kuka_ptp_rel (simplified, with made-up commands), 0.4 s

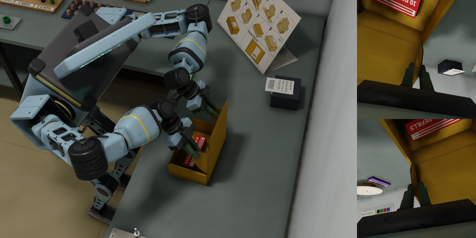R joints 150 27 -111 114 -112 75 99, 568 -104 977, 65 -8 -75, 11 99 0, 13. L joints 134 25 -93 113 -120 94 98, 562 89 979, 65 13 -75, -20 98 0, 15. Torso joints 344. Base. Camera 890 -834 2229, -28 54 -80, 91 41 -4

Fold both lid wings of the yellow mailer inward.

R: PTP_REL {A1 3.83, A2 14.84, A3 -1.37, A4 6.66, A5 3.25, A6 -16.96, A7 -27.86}
R: GRIP(37.1)
L: PTP_REL {A1 0.93, A2 15.11, A3 3.00, A4 9.04, A5 3.80, A6 -16.26, A7 -24.85}
L: GRIP(36.3)
